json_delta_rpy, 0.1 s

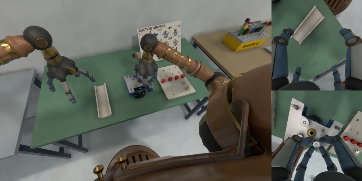R 531 -253 166, 0 0 -100, -40 -92 0, 31, tips 0 -25 179, 25 0 178, 0 25 178, -25 0 178. L 593 168 245, 0 0 -100, -100 6 0, 195, tips 0 110 179, 110 0 179, 0 -110 179, -109 0 179. Camera 103 -26 770, 52 -20 -83, -35 -94 0

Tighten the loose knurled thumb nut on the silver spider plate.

{"right": {"position": {"x": -0.6, "y": 0.5, "z": 1.4}, "grip": 0.17}}
